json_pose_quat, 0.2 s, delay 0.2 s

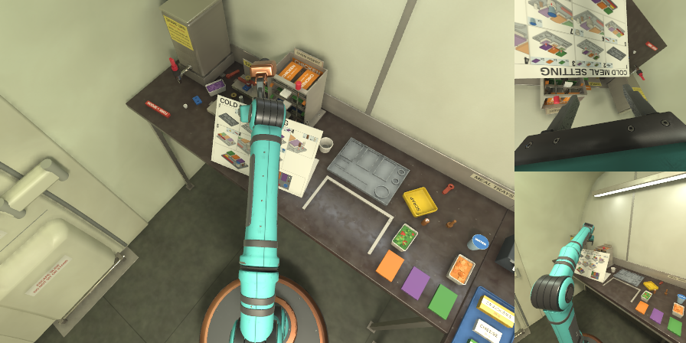R 589 288 1243, 50 48 -72, -58 81 14, 80. Base. Camera 44 -64 2041, 39 27 -88, 46 -89 -6
{"arm": {"position": [0.589, 0.288, 1.243], "rotation": [0.330, -0.258, 0.891, 0.175], "gripper": 0.080}, "base": [0.000, 0.000, 0.000]}

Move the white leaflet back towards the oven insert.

{"arm": {"position": [0.544, 0.284, 1.257], "rotation": [0.424, -0.093, 0.899, 0.051]}}
